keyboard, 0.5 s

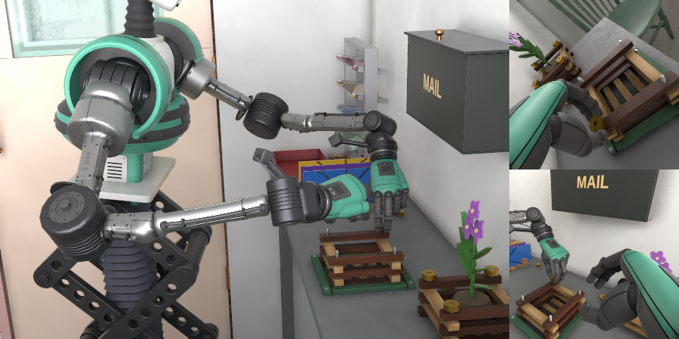R 137 429 1127, 12 71 70, 86 -43 28, 32, tips 15 23 125, 24 71 126, 6 70 125, -10 40 66, -22 39 59. L 249 553 1367, 1 100 0, 1 0 100, 19, tips 16 -31 124, 24 -65 125, 7 -65 125, -10 -42 56, -22 -42 51. Base. Camera 641, -1 29 96, 100 4 0

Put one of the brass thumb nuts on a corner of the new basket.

L> a1 r2 s2 q39 z5 thumb 0 4 0 index 0 -3 0 middle 0 -3 0
